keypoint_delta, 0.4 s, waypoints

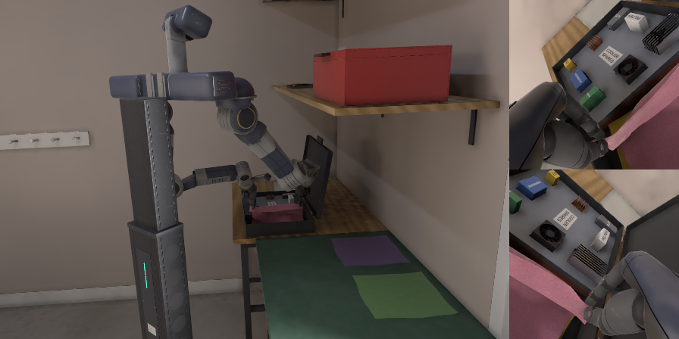R 186 612 1745, -1 100 9, -11 -9 99, 0, tips 12 40 125, 17 53 126, 6 44 64, -10 43 57, -22 41 52. L -30 612 1735, 4 100 8, -12 8 -99, 0, tips 15 -35 125, 18 -49 125, 6 -45 64, -10 -43 57, -21 -41 52. Base. Camera 721, -1 25 97, 100 4 0

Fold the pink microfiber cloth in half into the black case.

R502514486502499475502503475t503510497i502489496m500500500r500500500l500500500 L505515485494498477495502477t501489496i501510496m500500500r500500500l500500500 B500500500
